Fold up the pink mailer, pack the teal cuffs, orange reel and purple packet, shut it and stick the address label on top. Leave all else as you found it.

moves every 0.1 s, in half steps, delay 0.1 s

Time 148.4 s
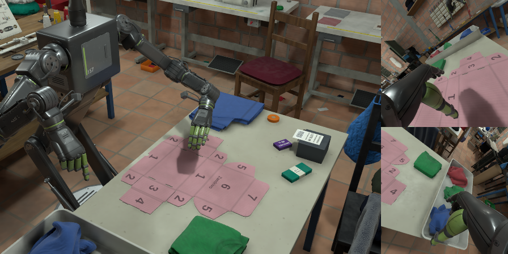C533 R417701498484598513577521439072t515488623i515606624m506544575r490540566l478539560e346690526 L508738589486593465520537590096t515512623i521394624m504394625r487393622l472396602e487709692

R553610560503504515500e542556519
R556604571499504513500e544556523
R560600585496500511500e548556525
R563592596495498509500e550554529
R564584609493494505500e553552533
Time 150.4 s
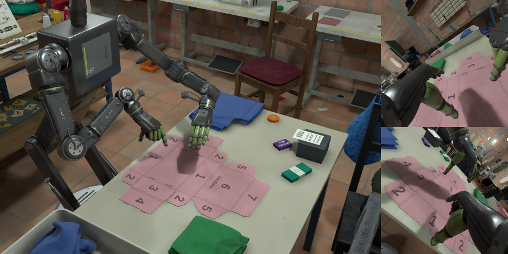C533 R465747607506600494592492462072t515488623i515606624m506544575r490540566l478539560e395726561 L508738589486593465520538590096t515512623i521394624m504394625r487393622l472396602e487709692

R498488531502494492500e508500509
R498494515
R497496505
hold
hold
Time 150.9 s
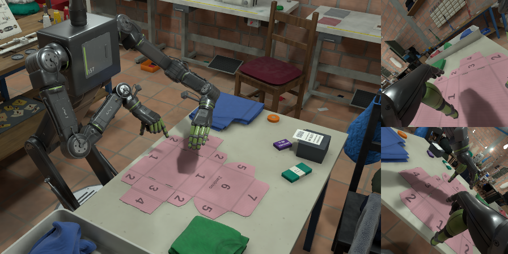C533 R466744615513599495593486466072t515488623i515606624m506544575r490540566l478539560e397726564 L509738589486593465520538590096t515512623i521394624m504394625r487393622l472396602e487709692

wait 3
R497498498
hold
hold
Rt500501500i500499500 Lt500499500i500501500m500501500r500501500l500501500
R497500501t500512502i500489502 L497502501t500496501i500505501m500505500r500505500l500503502
R497504501t500512501i500487501 L497506501t500495501i500507501
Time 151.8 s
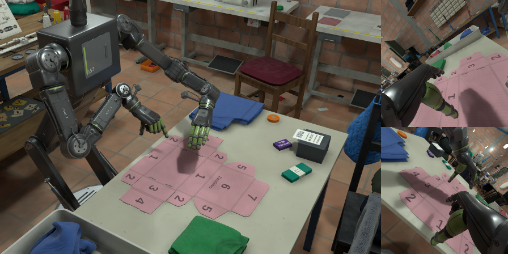C533 R465744614513599495593486466070t515489623i515604624m506544575r490540566l478539560e397726564 L508738589486593465520538590096t515511623i521396625m504394625r487394622l472397603e487709692

R498506499t500513499i500485495 L498508499t500492501i500507501m500505500r500505500
R498506499t500510493i500488489 L498508499i500506500m500505500r500505500l500503501
R498506499t500512486i501487483 L498510499t500495500i500505500m500505500r500505500l500503502
R498508499t501511485i501491488 L497512501t500496500i500504500m500505500r500505500l500501501
R498508499t500505491i500497494 L497514501500502500500t500495500i500505500m500505500r500505500l500499500
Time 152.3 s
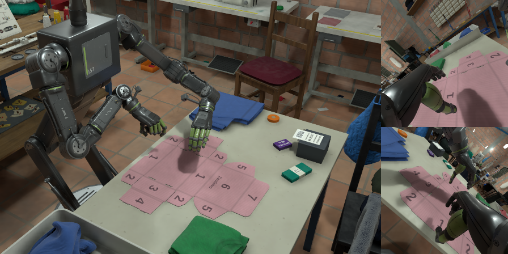C533 R466746614513599495593486466035t516511614i516579611m506544575r490540566l478539560e396727564 L508742589486592465520538590081t515501624i521406625m504403625r488403622l472401605e486710691

R500508500t499502497i499501500 L498516499t500495500m500505500r500505500l501502501
R500510500t500506498i500496499m500500498r500500498l501500498 L498516499t500495500i500504500m500505500r500505500l501504502
R498512499t500501500i500498499m500500499r500500499l501500500 L498518499t500495500i500505500m500505500r500505500
R498512499t501504499i501495498m500500498r500500499l500500499 L498520499t500495500m500505500r500505500l500504502
R497512501t501499498i500502500m500500501r500500501l500500501 L497520501t500496500i500505500m500505500r500505500l500504502
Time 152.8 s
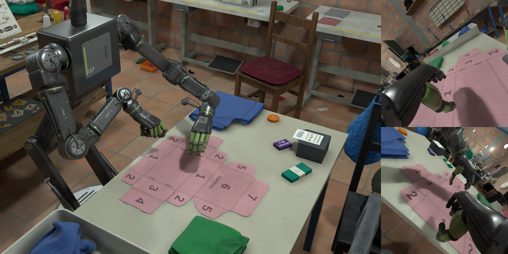C533 R466750614513599495593486466027t516518608i516575607m506544573r490540565l479539559e395727563 L509747589486593465521538590066t515494624i521414625m504411625r488411622l473404607e485712690

R497512501 L497520501t500496500i500505500m500505500r500505500l500504502
R500512500t500499499 L498520499t500496500i500505500m500505500r500505500l500504501
R500512500 L498520499t500496500i500505500m500505500r500505500l500504501
R498512499 L497518501t500496500i500505500m500505500r500505500l500504500
R498510499 L497516501t500496500i500505500m500505500r500505500l499501499
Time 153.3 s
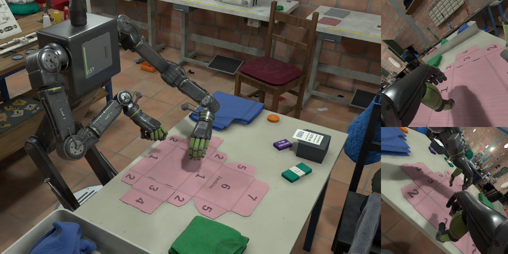C533 R466753614513599495593486466028t516518606i516577607m506544574r490540566l479539560e394728564 L509753589486592465521538590053t515488624i521421625m504419625r488419622l473414610e483713689

R498510499501500498500 L498514499t500496500i500505500m500505500r500505500l499499499
R500510500 L498514499t500496500i500505500m500505500r500505500l499497498
R498510499 L498512499t500496500i500505500m500505500r500505500l499497498
R498508499e502498497 L499510502t500496500i500505500m500505500r500505500l499497498
R498508499e502498497 L499508502t500496500i500505500m500505500r500505500l499492498
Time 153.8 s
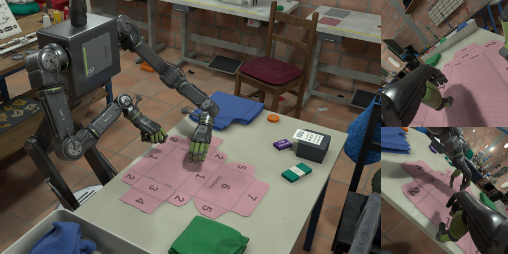C533 R466757614513599496593486466028t516518606i516577607m506544574r490540566l479539560e392728563 L509757589486593465521538590039t515482624i521429626m504427625r488427622l473418611e482715688

R500508500e501500498 L498508499t500496500i500505500m500505500r500505500
R497510501 L498508499t500496500i500506500m500505500r500505500
R498510499 L498508499t500495500i500506500m500505500r500505500
R498508499 L498508499t500495500i500506500m500505500r500505500
R497508501 L498508499t500495500i500506500m500505500r500505500
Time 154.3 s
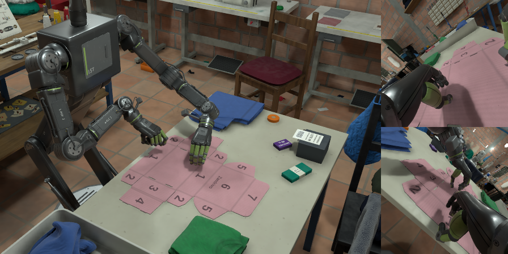C533 R466760614513599496593486466028t516518606i516577607m506544574r490540566l479539560e392728563 L509760589486593465521538590024t516476625i521438626m504435625r488435622l472410609e481716687

R497508501 L497508501t499496500i500506500m500505500r500505500
R498508499 L497508501t499496500i500506500m500505500r500505500
R500508500 L497510501t499496500i500506500m500505500r500505500
R500508500 L498512499t500497500i500505500m500505500r500505500
R500508500 L497514498t499497500m500505500r500505500
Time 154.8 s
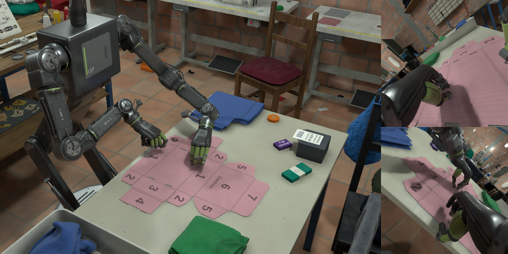C533 R466762614513599495593486466028t516518606i516577607m506544574r490540566l479539560e391728563 L509762589486592465521538590007t516467624i521447626m504443625r488443622l472410609e480716686

R498506499 L497516498m500505500r500505500
R498506499 L496518500t499500501m500504500r500504500
R498506499 L496520500t499501502
R498504499 L494522499
R499504497 L492524498t498502502i500502499
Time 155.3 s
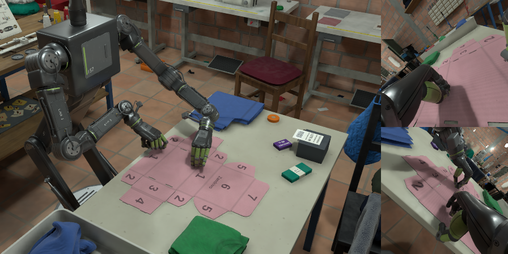C533 R466764614513599495593486466028t516518606i516577607m506544574r490540566l479539560e390729563 L509763589486592464521538590000t517458623i521447626m504449626r488449622l472410609e480716685

R499504497 L494526499t498502502
hold
L494524499t498502502
Lt499501500i499508497m500502499
Lt500490495i499514494m500505497
Lt501480489i498520492m500508496l500501500
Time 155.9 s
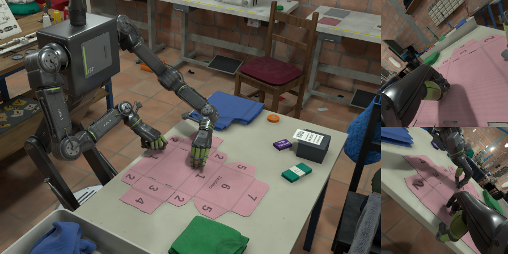C533 R466765614513599495593486466028t516518606i516577607m506544574r490540566l479539560e390729563 L509763589486592464521539590000t517454623i521445627m504449625r488449622l472410609e480716685

Lt502478488i498520491m500508496
R501500498 Lt503479489i497519492l500501500
R503500499 Lm501505499l500502501
Lt504480490
hold
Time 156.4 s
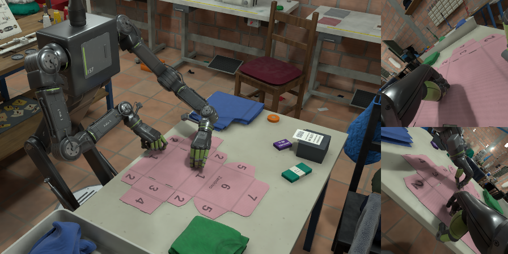C533 R466765614513599496593486466028t516518606i516577607m506544574r490540566l479539560e390729563 L508764588486592463521539590000t515452621i521446626m503452622r488449622l472411609e479717684

Ll501499500
hold
R500504500 L496526507
R501512498 L496538507
R501514498 L496542507
R501508498
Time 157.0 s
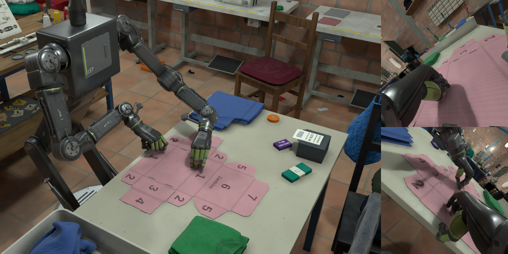C533 R467766614514599496593486466028t516518606i516577607m506544574r490540566l479539560e390729563 L509764588487592462521540589000t515451621i521446627m504452622r488449622l473412610e479717684

L496542507
hold
hold
R508506493t501498500
R513504489t501498501
R517504487
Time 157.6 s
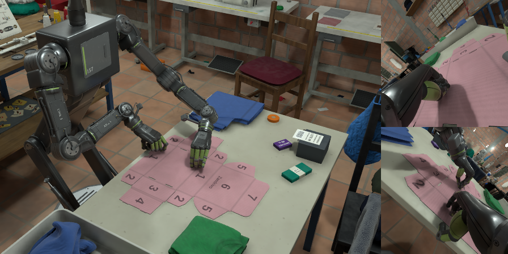C533 R467766614513599496593486466027t516518606i516577607m506544574r490540566l479539560e390729563 L509764588487592462522540589000t515451621i522446627m504452622r488449622l473412610e479717684

R517502487
R517502487e511494493
R520502486e511492493
Rt499502499
Rt498504498 L496542507
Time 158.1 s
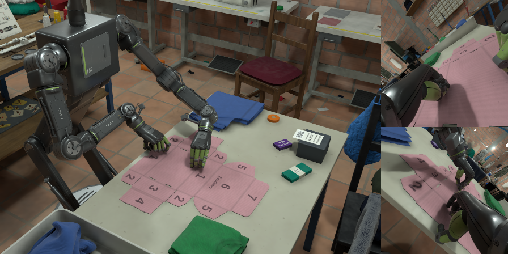C533 R469766613513599496593487466032t518513608i516577607m506544574r490540566l479539560e392728562 L509764588488592462522540589000t515451621i522446627m504452622r488449622l473412610e479717684

Rt498506498
Rt498506498
Rt498507498 Li498520491
R514500487t497507497
R513490489t497507497
